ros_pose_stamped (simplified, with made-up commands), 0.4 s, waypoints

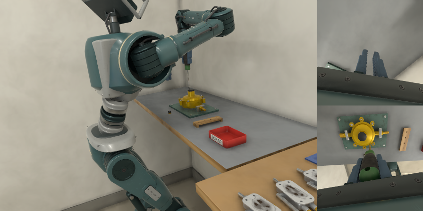R 384 52 265, -1 -1 -100, 6 -100 1, 31. L 463 401 130, 0 0 -100, 96 27 0, 15. Base. Camera -234 -866 380, 41 87 -29, 88 -45 -11
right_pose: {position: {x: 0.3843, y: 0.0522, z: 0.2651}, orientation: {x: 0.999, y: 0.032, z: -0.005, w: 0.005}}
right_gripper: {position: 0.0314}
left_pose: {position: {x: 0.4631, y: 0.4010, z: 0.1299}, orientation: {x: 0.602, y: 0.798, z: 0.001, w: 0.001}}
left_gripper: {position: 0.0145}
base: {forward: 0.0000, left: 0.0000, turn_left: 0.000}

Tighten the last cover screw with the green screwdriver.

right_pose: {position: {x: 0.3690, y: 0.0397, z: 0.2437}, orientation: {x: 0.903, y: 0.430, z: -0.006, w: 0.009}}
right_gripper: {position: 0.0000}
left_pose: {position: {x: 0.4631, y: 0.4010, z: 0.1302}, orientation: {x: 0.602, y: 0.798, z: 0.001, w: 0.002}}
